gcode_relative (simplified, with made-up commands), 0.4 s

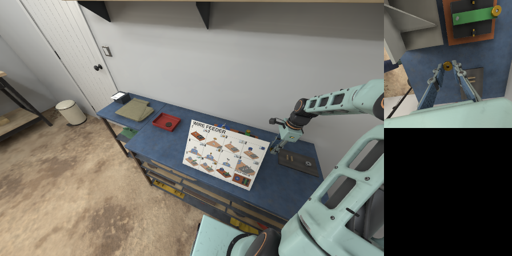R 552 -101 958, 1 2 -100, 100 8 1, 26. Base. Camera -5 165 1542, 65 26 -71, 37 -93 0

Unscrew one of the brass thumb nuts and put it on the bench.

G91 G1 X-31.6 Y-70.1 Z-17.6 A1.2 B-0.1 C-39.3 S0.0
